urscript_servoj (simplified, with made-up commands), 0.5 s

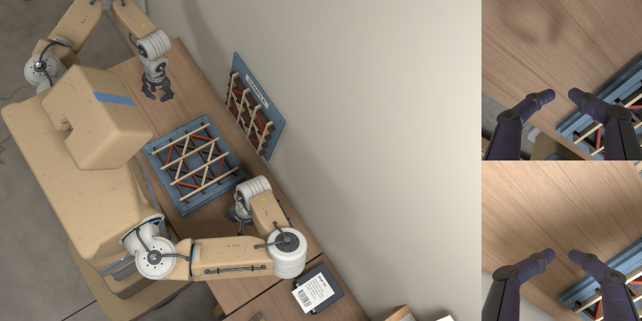R joints 102 36 -120 123 -66 -4 40, 312 -254 966, 0 0 -100, -69 72 0, 15, tips 0 -16 146, 0 16 147. L joints 99 37 -116 122 -69 -4 -54, 313 257 968, -1 0 -100, 69 -72 -1, 15, tips 0 16 145, 0 -16 146. Torso joints 608. Base. Camera -19 -474 2444, 28 25 -93, 83 -55 10
right: servoj([1.7741, 0.6284, -2.0914, 2.1382, -1.1439, -0.0765, 0.6910])
right: rq_move(224)
right: set_thumb([0.000, -0.016, 0.146])
right: set_index([0.000, 0.016, 0.147])
left: servoj([1.7333, 0.6531, -2.0204, 2.1261, -1.2072, -0.0741, -0.9435])
left: rq_move(224)
left: set_thumb([0.000, 0.016, 0.145])
left: set_index([0.000, -0.016, 0.146])
set_torso([0.608])
set_base([0.000, 0.000, 0.0000])

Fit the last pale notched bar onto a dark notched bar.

right: set_thumb([0.000, -0.017, 0.147])
left: servoj([1.7306, 0.6444, -2.0190, 2.1272, -1.2083, -0.0794, -0.9327])
left: set_index([0.000, -0.015, 0.146])
set_base([0.000, 0.000, 0.0001])
